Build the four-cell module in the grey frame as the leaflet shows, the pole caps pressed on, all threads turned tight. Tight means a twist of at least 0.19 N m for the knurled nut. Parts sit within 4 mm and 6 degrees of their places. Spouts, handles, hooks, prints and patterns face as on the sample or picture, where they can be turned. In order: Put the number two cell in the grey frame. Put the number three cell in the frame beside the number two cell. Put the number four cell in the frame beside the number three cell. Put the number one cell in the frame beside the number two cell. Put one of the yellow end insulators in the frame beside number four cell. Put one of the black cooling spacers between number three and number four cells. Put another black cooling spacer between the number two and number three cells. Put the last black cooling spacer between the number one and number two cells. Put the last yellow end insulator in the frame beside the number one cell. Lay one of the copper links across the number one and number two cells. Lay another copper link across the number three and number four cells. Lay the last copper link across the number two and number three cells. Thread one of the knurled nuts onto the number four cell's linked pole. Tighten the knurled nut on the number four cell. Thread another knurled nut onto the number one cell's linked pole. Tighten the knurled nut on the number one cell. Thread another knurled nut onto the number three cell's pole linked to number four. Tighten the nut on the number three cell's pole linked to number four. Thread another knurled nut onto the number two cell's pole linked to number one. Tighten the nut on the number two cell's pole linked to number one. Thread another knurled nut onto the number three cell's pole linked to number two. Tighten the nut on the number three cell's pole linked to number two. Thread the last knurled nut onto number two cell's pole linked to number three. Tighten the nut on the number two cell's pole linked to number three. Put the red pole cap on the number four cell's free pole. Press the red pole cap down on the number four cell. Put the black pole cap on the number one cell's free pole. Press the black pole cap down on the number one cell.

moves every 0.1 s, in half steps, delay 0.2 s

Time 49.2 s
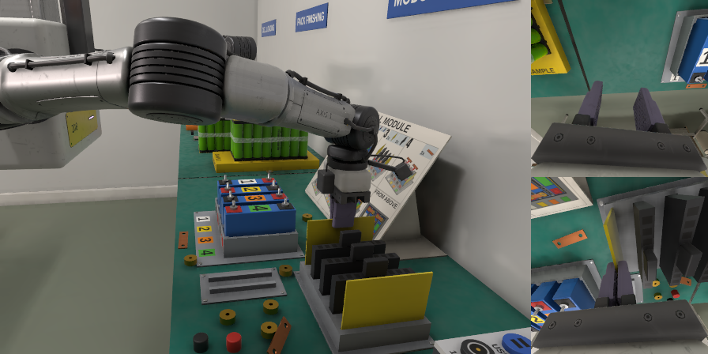C518 R537573409500600501520501402002e477505357 L482546525500600500495500400046e434500591

R481450511
R453450524
R428452537 L500500500
R408460545
R402468551e485468490
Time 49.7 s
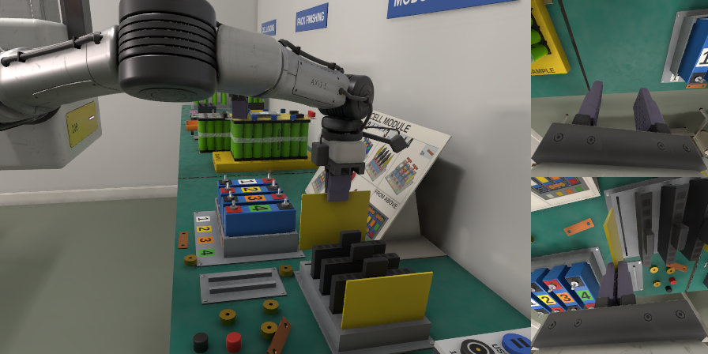C518 R530560412500600500520500402002e473497354 L483546525500600500495500400046e434499591

R409476548
R420480541
R436484532
R449486527 L500500500
R465492518
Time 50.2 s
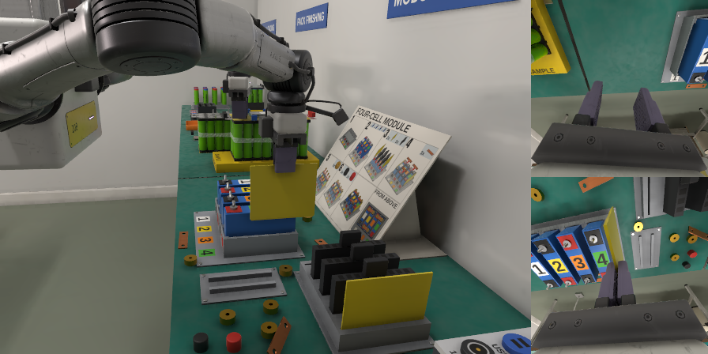C518 R507553424500600500520500402002e470491352 L482546525500600500495500400046e434499591

R479494510
hold
hold
R500500500
hold
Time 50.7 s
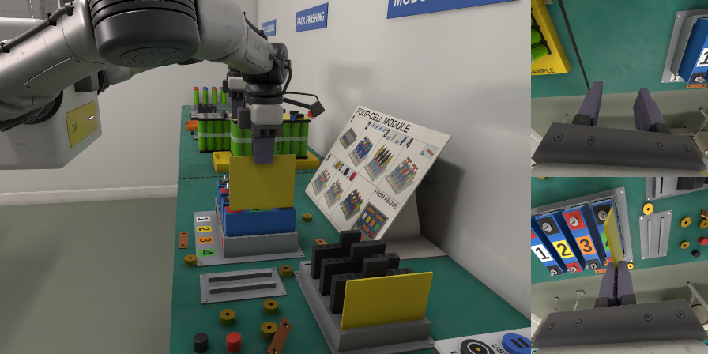C518 R500551428500600500520500402002e470490353 L482546525500600500495500400046e434499591

R500502500
R500512500
R499524497
R498536499e505510503
R500546500
R501546503
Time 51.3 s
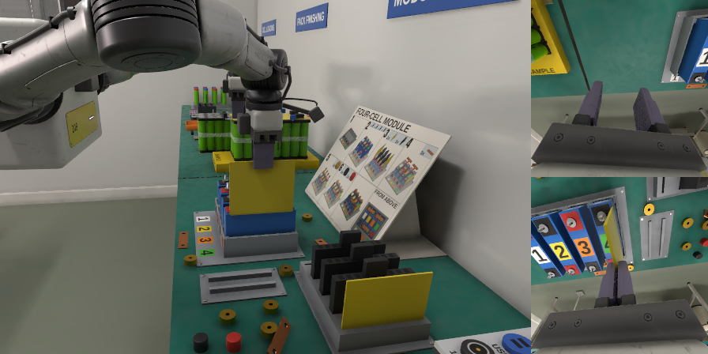C518 R500557427500600500520500402002e471492353 L482546525500600500495500400046e434499591

R499542502
R500532500
R500526500500500500500
R500532500
R500538500
